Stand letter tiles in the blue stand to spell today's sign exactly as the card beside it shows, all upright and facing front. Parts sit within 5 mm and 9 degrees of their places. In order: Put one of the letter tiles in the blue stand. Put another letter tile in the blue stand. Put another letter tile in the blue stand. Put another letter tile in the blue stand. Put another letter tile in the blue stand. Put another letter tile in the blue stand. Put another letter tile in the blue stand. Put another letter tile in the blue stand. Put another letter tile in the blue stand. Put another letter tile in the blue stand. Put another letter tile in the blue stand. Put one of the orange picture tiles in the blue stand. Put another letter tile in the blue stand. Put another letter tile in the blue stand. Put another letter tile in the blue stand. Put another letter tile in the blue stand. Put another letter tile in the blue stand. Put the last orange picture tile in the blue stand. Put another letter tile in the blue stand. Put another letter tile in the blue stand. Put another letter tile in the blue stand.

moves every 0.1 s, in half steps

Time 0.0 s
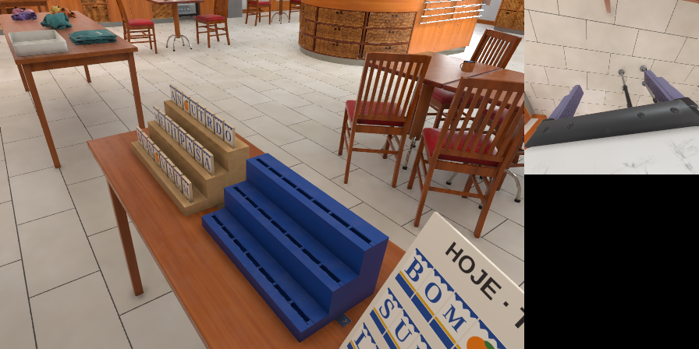C532 R314565488500600500582500442110e240528440

hold
B503499498
B510495492
B521489484
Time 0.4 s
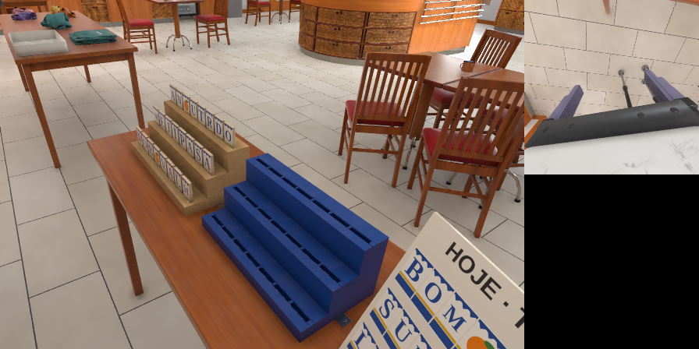C532 R318565488500600500581500441110e242528441

B532482475
B542477468
B550473461
B555469457
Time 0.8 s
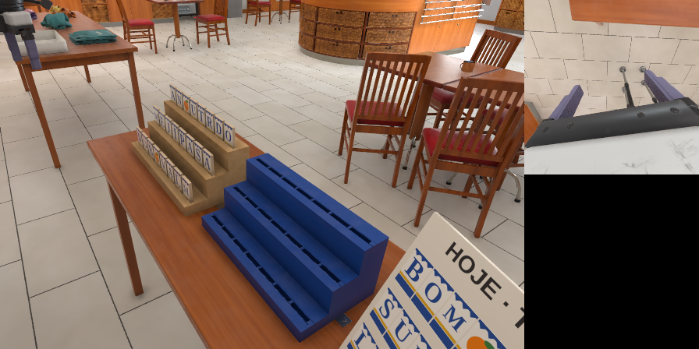C532 R351565491500600500575500434110e267528451

B559467454
B561465453
B561466452
B558467454
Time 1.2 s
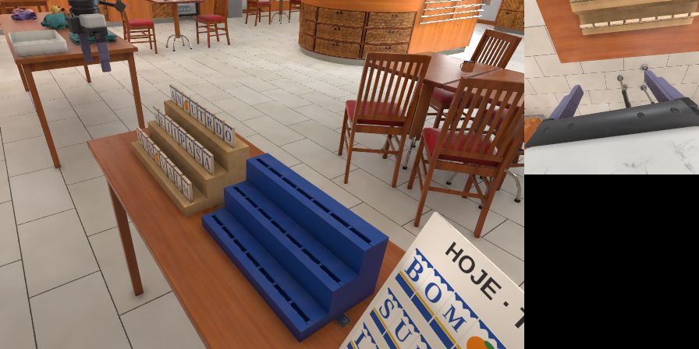C532 R397565491500600500565500424110e308528461

B554470457
B548473462
B540477468
B531483475
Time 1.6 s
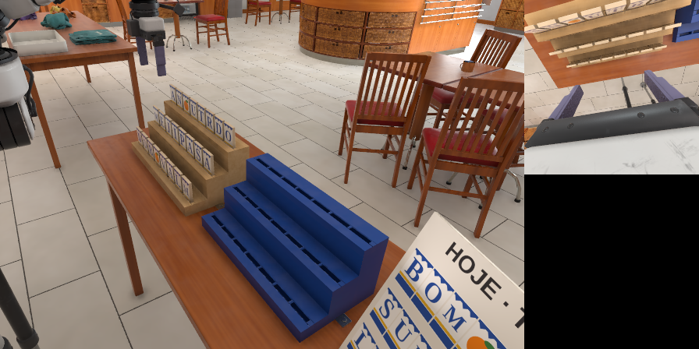C532 R432565486500600500557500418110e343528466

B521489483
B510495492
hold
hold
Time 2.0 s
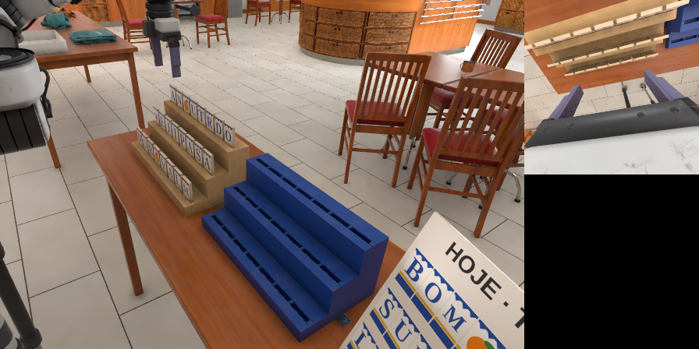C532 R439565484500600500556500417110e353528466

hold
hold
hold
hold
E501500
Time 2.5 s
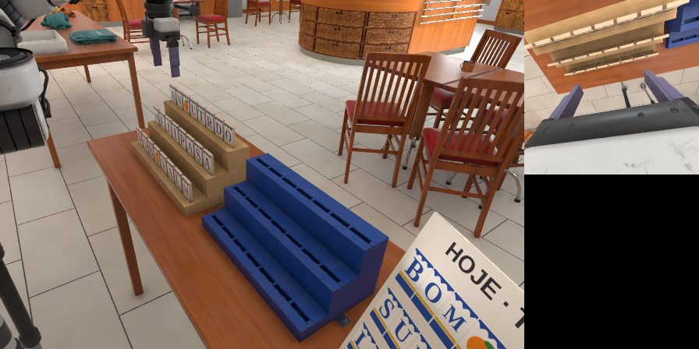C532 R438565484500600500556500417110e352528466

E514509
E540526
E568544
E583553
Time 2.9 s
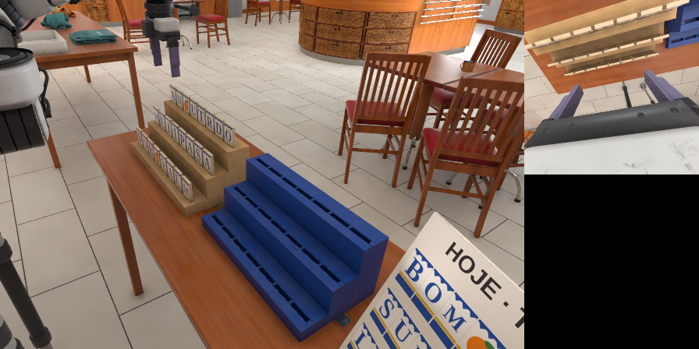C532 R439565484500600500556500417110e352528466

E576548
E550532
hold
hold
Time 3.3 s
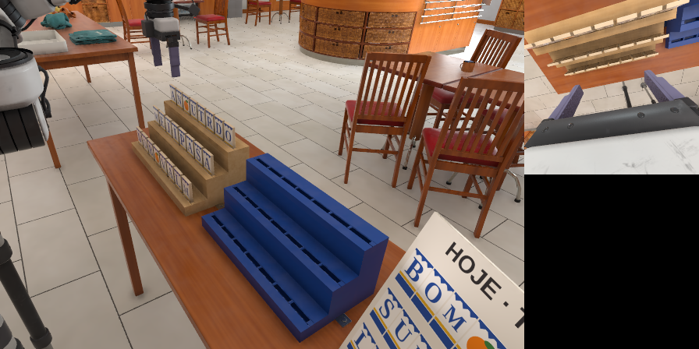C532 R439565484500600500556500417110e352528466

hold
hold
hold
hold
R502510495500484500460
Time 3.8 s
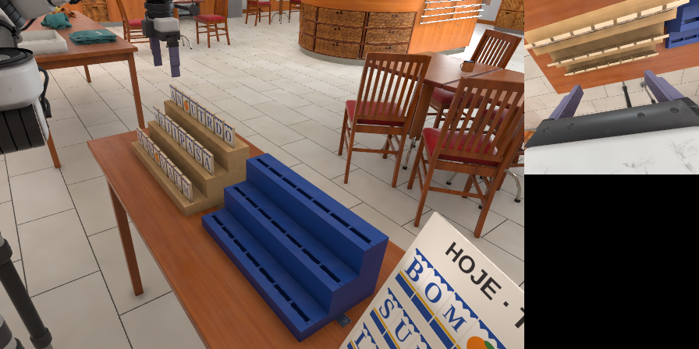C532 R439565484500600500556500417110e352528466

R503520488500468500460
R504528482500458500460
R505534480500458500460
R506542476500460500460
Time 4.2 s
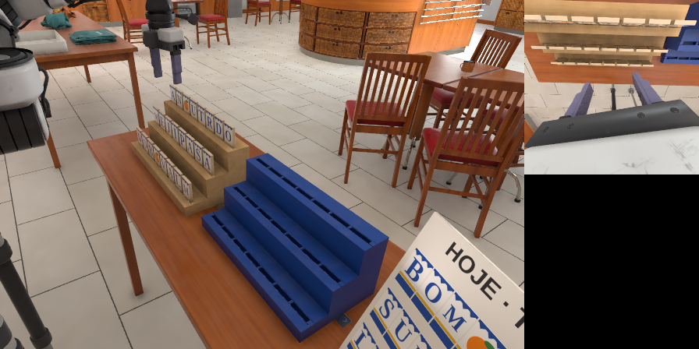C532 R439571480500600500577501436070e351527465

R508548473500460500460
R507552470500458500461
R508552468500458500500e498526510
R508552468500460500500e501530513
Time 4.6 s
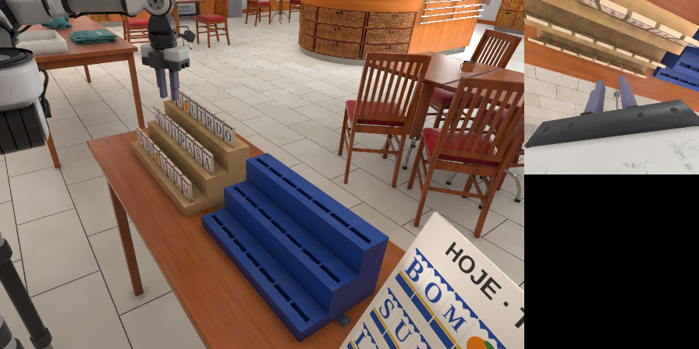C532 R441582474500600500592501461025e351529466

R510552469499460497500
R507552470500458500500
R508552468500458500500
R510552469500460500500
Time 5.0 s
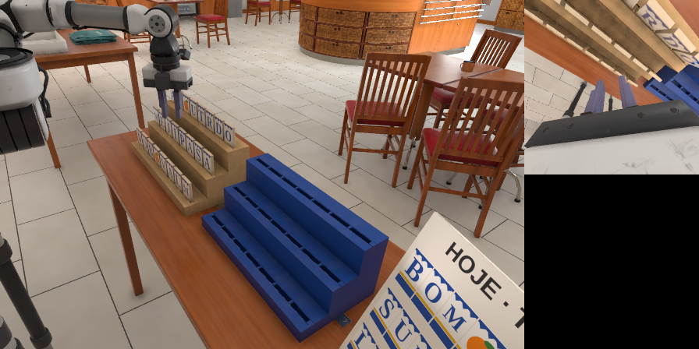C532 R443592468500600501599500489025e352531467

R507552470500460500500
R506552472500460500500
R507552470501460498500
R508552473501458498500
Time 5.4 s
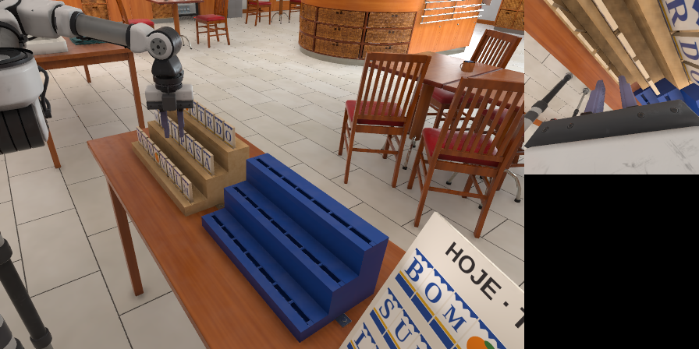C532 R444603462500600501598500518025e354531468

R508552473498458499500
R506552476498458499500
R505550478500460500500
R504544482500462500500
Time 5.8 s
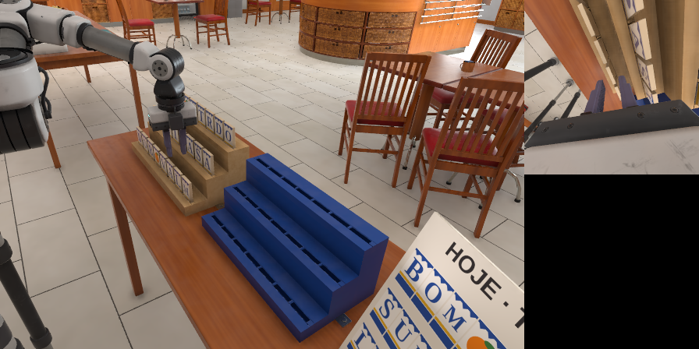C532 R445614457500600500589500545025e358533471

R503536488500468500500
R501528494500480500500
R500520496
R501512498
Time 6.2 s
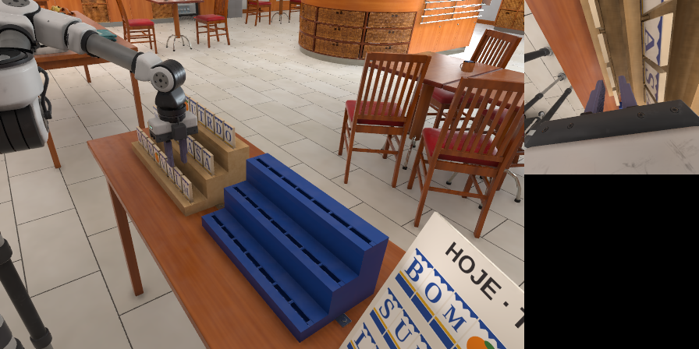C532 R445619456500600500583500556025e360534472

hold
hold
hold
R498536499
R496568498499500497500
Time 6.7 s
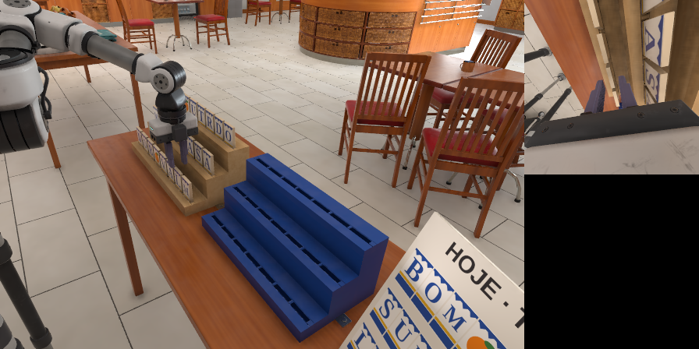C532 R445621456500600500583500556025e361536473

R496576498
R500556500500500500474
R500532500
R501514498
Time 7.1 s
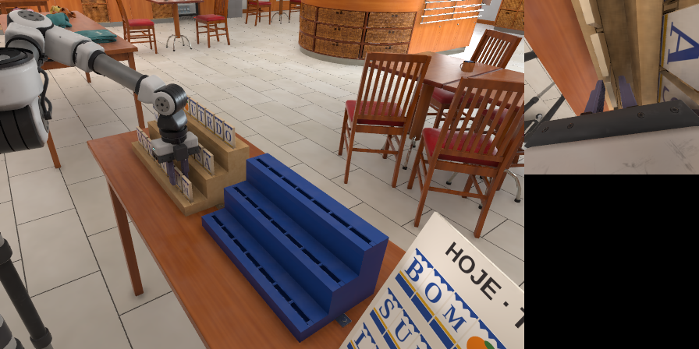C532 R445634456500600500583500556025e363542475

hold
R500500500
hold
hold
hold
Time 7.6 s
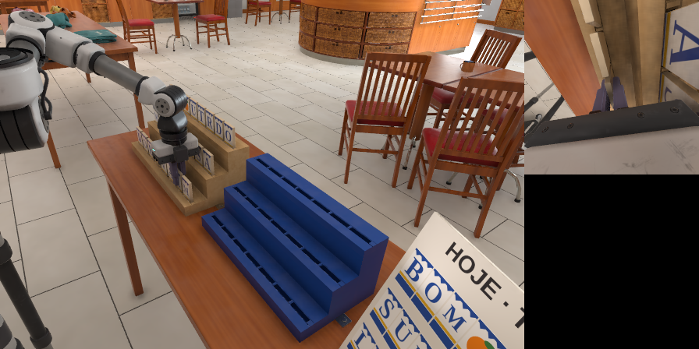C532 R445634455500600500583500556007e363542475

hold
R500472500
R500440500
R500408500
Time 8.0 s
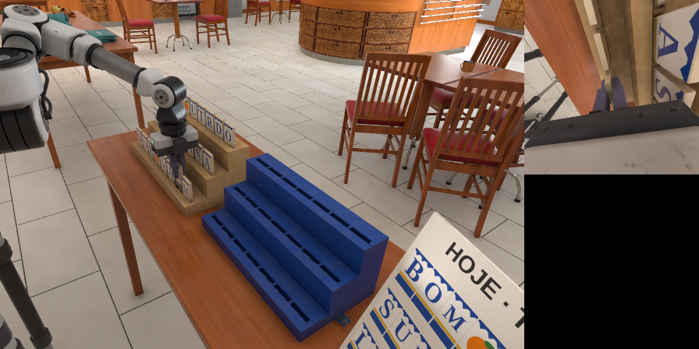C532 R445626456500600500583500556007e362539474

R501392498e478450477
R505382494e476480485
R514388484e490486493
R537422457e533486510
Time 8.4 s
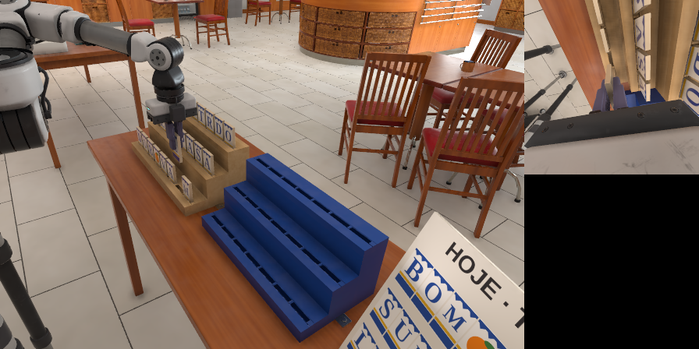C532 R447604454501600500583499556007e358533471

R563460430500502500500e583506531
R577498412e612518540
R578518410
R574534413
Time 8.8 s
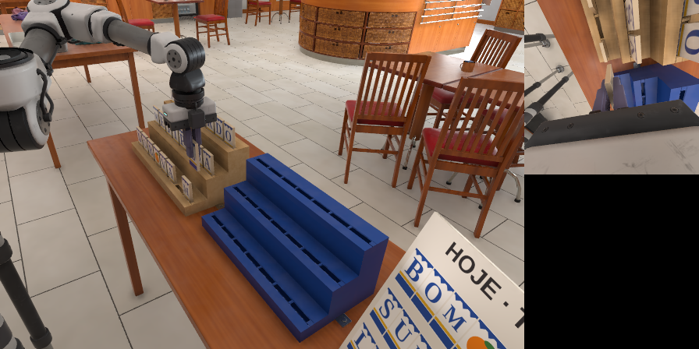C532 R461603436500600500583500555007e378533477

R573544417
R564560426
R551572440
R532570464
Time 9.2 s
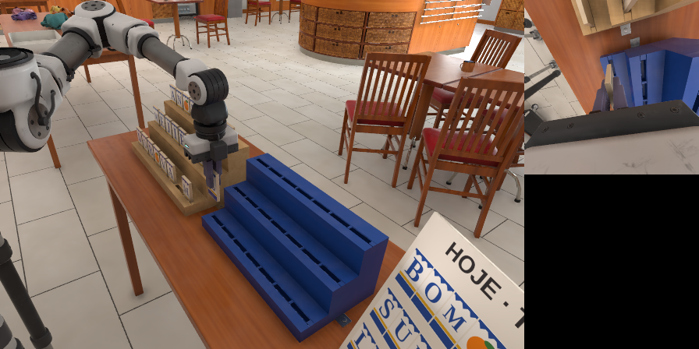C532 R473616422500600500584500555007e402536478

R514558484
R503534497
hold
hold
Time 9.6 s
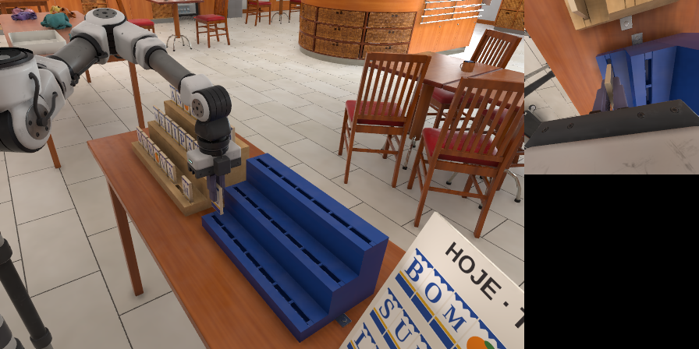C532 R474622421501600500583499555007e407540478

hold
R497528501
R496552500500498500500
R498556499
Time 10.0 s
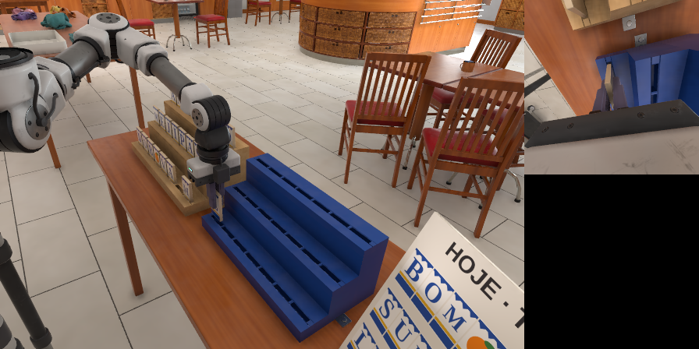C532 R474629421501600500583500556007e408543479

R500538500
R500526500
R500518500
R500510500
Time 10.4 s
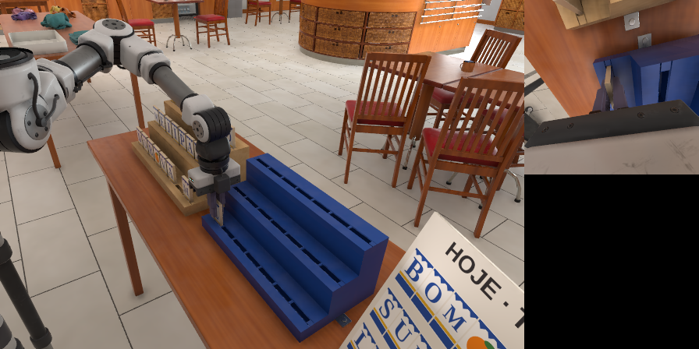C532 R474634421501600500583499556007e409546479

hold
hold
hold
R500500500499500502519
hold
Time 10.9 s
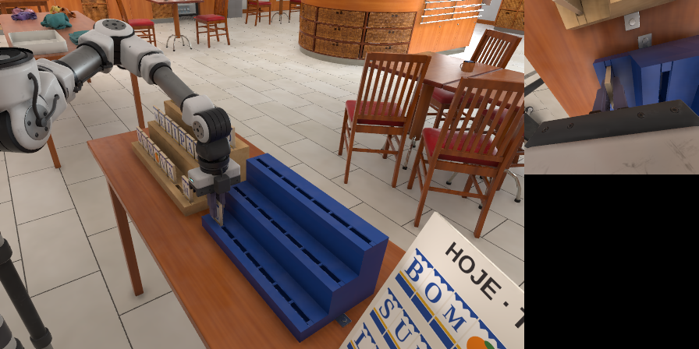C532 R474634421500600500583500556007e410546479

hold
hold
hold
hold
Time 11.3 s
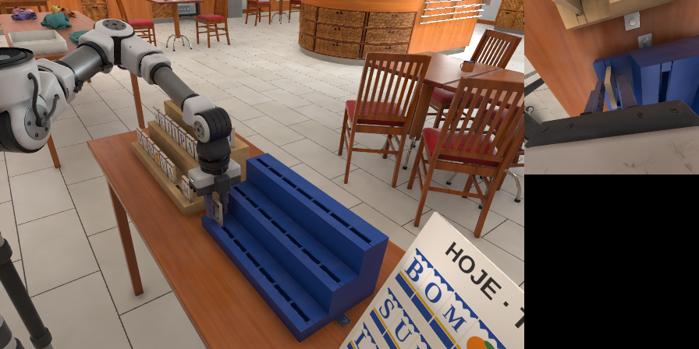C532 R474634421500600500583500556026e410546479

R500496500
R500478500
R497454501
R491428511
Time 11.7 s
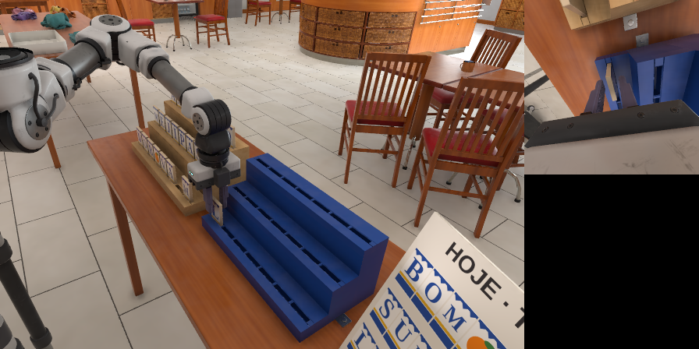C532 R473628421500600500583500556026e408544479

R480418524
R464432545
R446454566
R436476579
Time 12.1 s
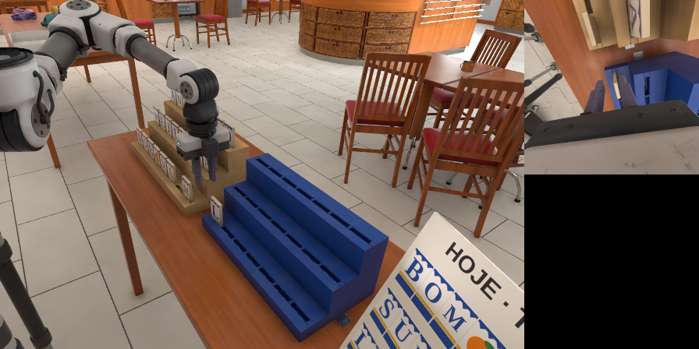C532 R465615432500600500583500556026e393536478

R432488583
R433498584
R433502584
R433506584e401514477
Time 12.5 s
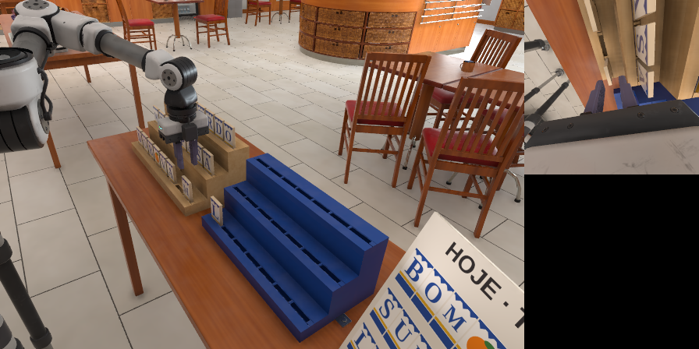C532 R452615449500600500583500556026e370536476

R432508581e407516473
R436514579
R442522570
R459528552
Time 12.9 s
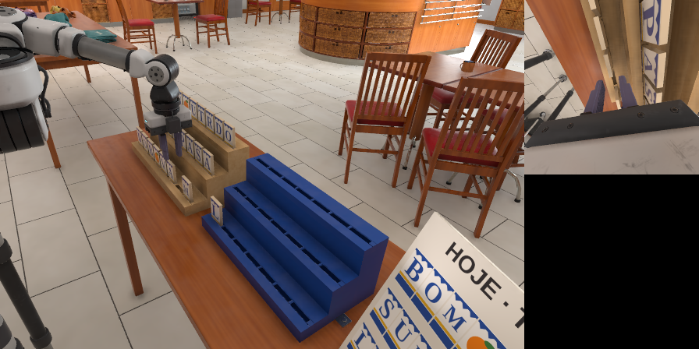C532 R440618464500600499583500556026e352540470

R475530531
R490520513
R496508505
hold
hold
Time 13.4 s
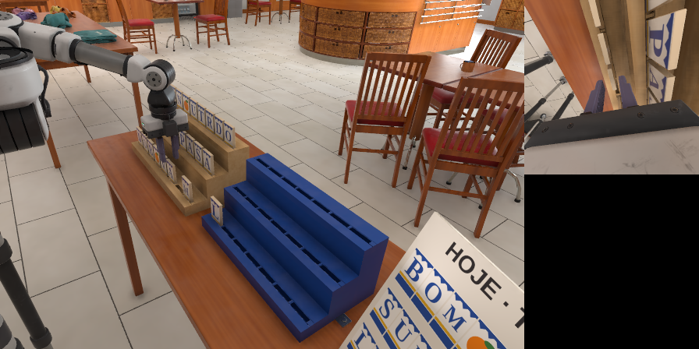C532 R438622467500600500583500556026e349542469

hold
R503526499
R503552499502502501500
R503562499
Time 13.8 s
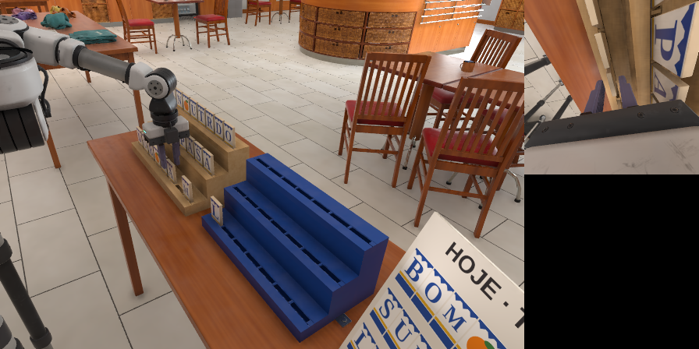C532 R438628467500600500583500555026e350544471

R500552500500500500474
R500532500
R500514500500500500500
hold
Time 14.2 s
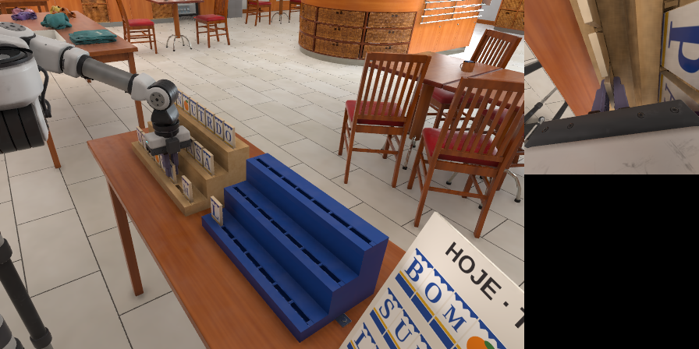C532 R438634467500600500583500555008e352548472

hold
hold
hold
R498472499
R500442500
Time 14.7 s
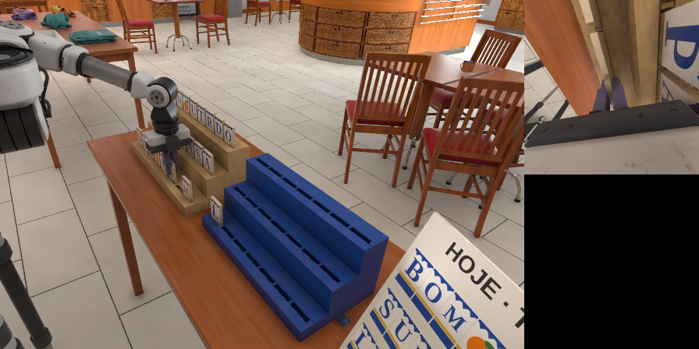C532 R438630467500600500583500555007e351547472

R501408498
R506394492
R521396472
R541410448
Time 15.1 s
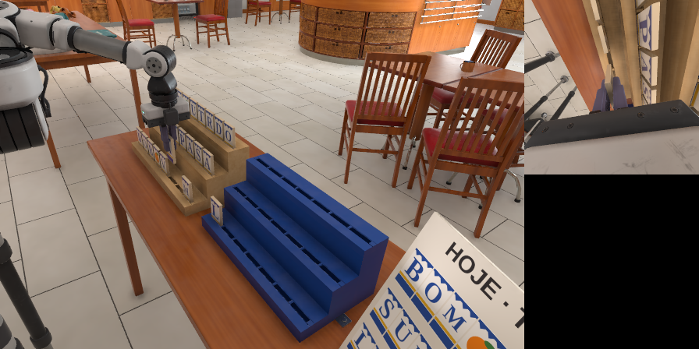C532 R441610463500600501583500555007e351536469

R557430427
R567448416e577490528
R569460410e589512536
R572468409
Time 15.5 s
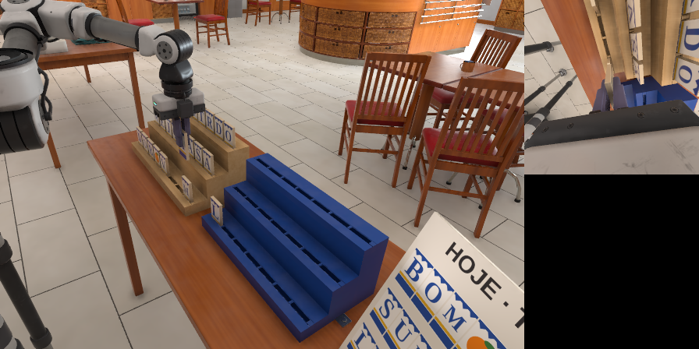C532 R454600446499600501583500555007e366533473

R572470408e608486523
R573472406e618502520
R572472408e622504511
R572478408
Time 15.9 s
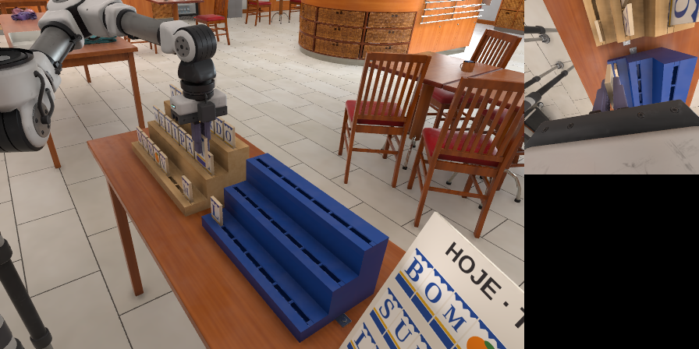C532 R468594427499600501583500555007e390532477

R572490408e627500491
R567510410499500497500e625526491
R551550435e597542494
R531588461
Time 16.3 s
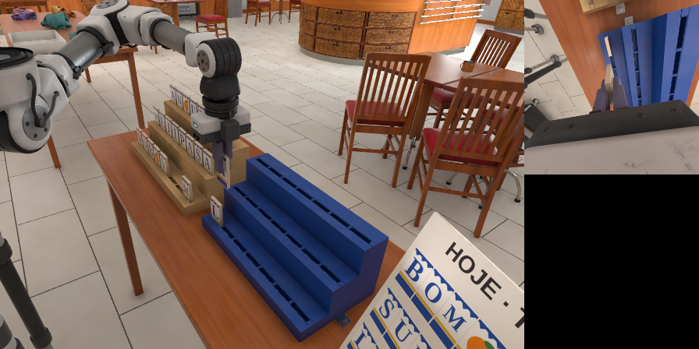C532 R480600411500600501583500555007e414534475

R511608485
R502610495
R499592502
R499566502
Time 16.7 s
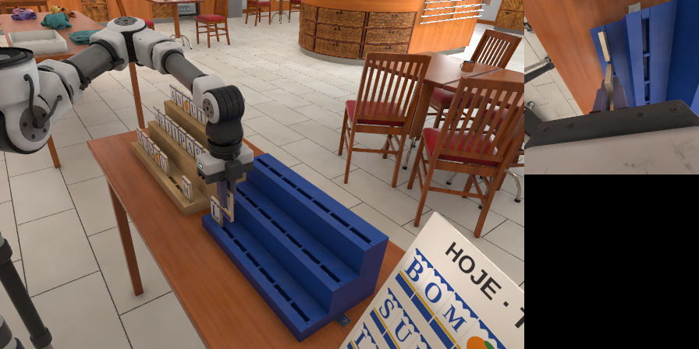C532 R481620410500600500583500555007e420544476

R499532502
hold
R500500500
hold
hold
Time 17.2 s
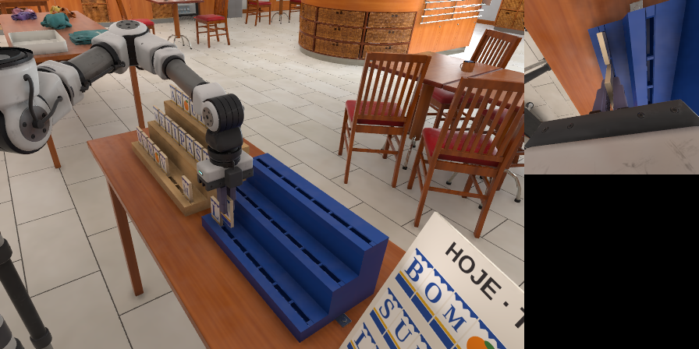C532 R481622410501600500583499555007e420546476

R500526500
R502550501501498503500
R500554500
R500538500500500500500
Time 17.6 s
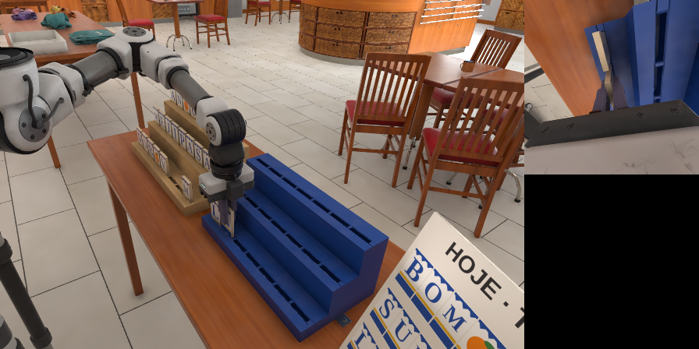C532 R481631410499600500583500556007e423550476

R500524500
R500518500
hold
hold
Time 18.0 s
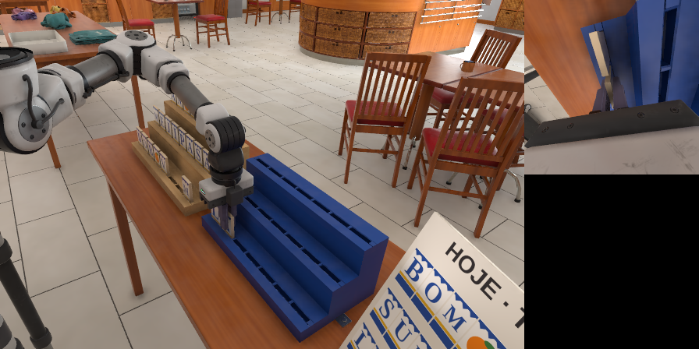C532 R481634410500600500583500556007e423552476

hold
R500502500500500500519
hold
hold
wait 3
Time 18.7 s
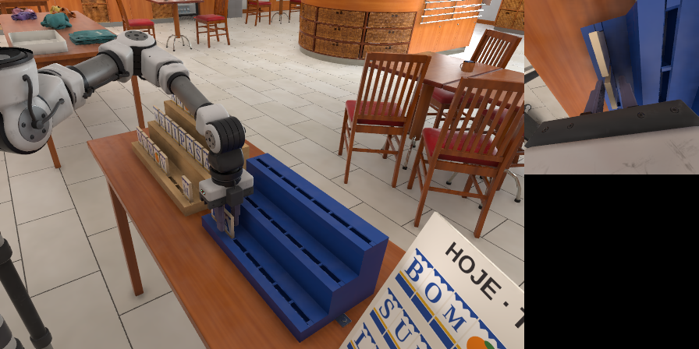C532 R481634410500600500583500556026e423552476

R500486500
R500462500
R500434500
R500410500
